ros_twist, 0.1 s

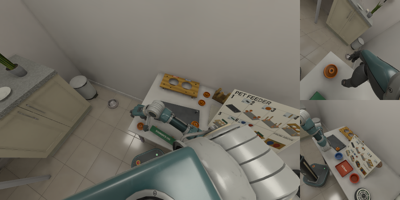R 368 -44 74, 4 -3 -100, 63 77 1, 71, tips 15 4 125, 24 90 126, 6 90 125, -10 40 66, -21 39 59. Base. Camera 114 -27 726, 47 -17 -86, -35 -94 0

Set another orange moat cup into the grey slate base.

twist: {linear: {x: -0.126, y: 0.034, z: -0.080}, angular: {x: 0.12, y: 0.07, z: 0.47}}
gripper: {position: 0.071}
thumb: {thumb_x: 0.000, thumb_y: 0.000, thumb_z: 0.000}
index: {index_x: 0.000, index_y: 0.000, index_z: 0.000}
middle: {middle_x: 0.000, middle_y: 0.000, middle_z: 0.000}
ring: {ring_x: 0.000, ring_y: 0.000, ring_z: 0.000}
little: {little_x: 0.000, little_y: 0.000, little_z: 0.000}
cmd_vel: {linear: {x: 0.000, y: 0.000}, angular: {z: 0.00}}
